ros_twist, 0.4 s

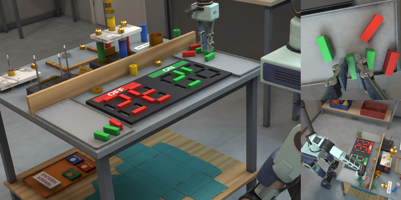R 588 -154 38, -1 -1 -100, 100 8 -1, 15. Base. Camera -705 1305 750, 68 -59 -43, -68 -72 -8

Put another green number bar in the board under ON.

twist: {linear: {x: -0.001, y: 0.002, z: 0.039}, angular: {x: 0.00, y: 0.00, z: 0.00}}
gripper: {position: 0.008}
cmd_vel: {linear: {x: 0.000, y: 0.000}, angular: {z: 0.000}}
